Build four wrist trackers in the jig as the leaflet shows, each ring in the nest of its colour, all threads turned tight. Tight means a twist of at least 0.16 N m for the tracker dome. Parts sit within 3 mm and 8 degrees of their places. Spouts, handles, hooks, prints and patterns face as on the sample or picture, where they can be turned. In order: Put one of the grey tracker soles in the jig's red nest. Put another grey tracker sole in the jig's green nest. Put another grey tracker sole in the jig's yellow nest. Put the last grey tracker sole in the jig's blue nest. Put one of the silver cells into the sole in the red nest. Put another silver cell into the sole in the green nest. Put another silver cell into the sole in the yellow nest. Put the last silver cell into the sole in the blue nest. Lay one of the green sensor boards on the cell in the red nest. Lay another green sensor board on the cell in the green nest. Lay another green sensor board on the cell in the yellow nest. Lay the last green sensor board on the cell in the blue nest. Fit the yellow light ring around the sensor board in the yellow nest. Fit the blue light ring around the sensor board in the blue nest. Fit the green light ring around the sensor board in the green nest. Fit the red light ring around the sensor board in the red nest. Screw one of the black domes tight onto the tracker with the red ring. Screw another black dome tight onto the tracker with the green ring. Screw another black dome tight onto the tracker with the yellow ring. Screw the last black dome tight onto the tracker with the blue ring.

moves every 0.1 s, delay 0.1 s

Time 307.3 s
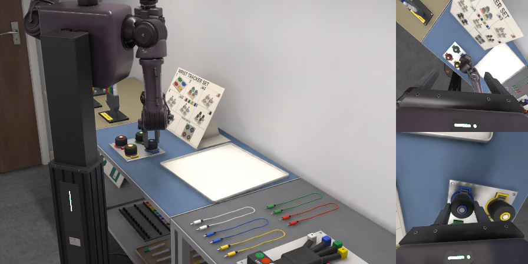C524 R451747773500600499424500435053e464681686 L450632794500600500594500467110e377541762

R500500500501551500500
R500500500501551500500
R500500500500551500500
R500500500500551500500
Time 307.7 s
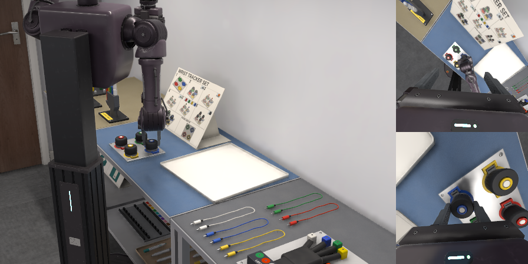C524 R451747773499600499400499507053e462680684 L450632794500600500594500467110e377541762

R500500500500551500500
R500500500500551500500
R500500500500551499500
R500500500500551499500
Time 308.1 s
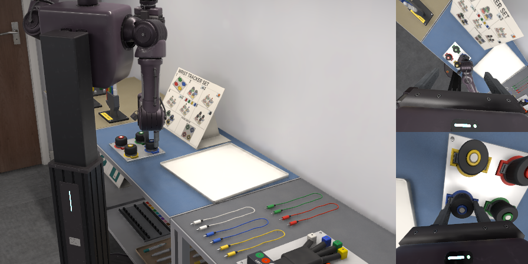C524 R451747773499600499434500575053e460680685 L450632795500600500594500467110e377541762

R501500500500551500500
R501500500500551500500
R501500499500551499500
R500501499501551499500
